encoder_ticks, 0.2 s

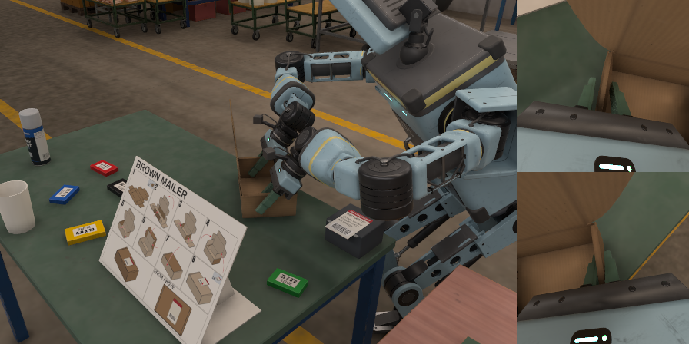R joints 120 26 -97 114 42 -85 95, 561 -73 24, 62 -2 -78, -3 -100 0, 8. L joints 125 36 -101 119 -136 79 -93, 566 129 37, 63 1 -78, -5 -100 -6, 27. Torso joints 265. Base. Camera 711 1143 727, -12 -86 -50, -99 14 0
3409,2349,943,3350,2530,1082,3126,8,3467,2457,900,3403,505,2952,991,27,265,0,0,2048

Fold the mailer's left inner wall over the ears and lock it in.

3404,2352,934,3352,2515,1090,3125,6,3464,2453,898,3394,501,2950,990,26,264,0,0,2048
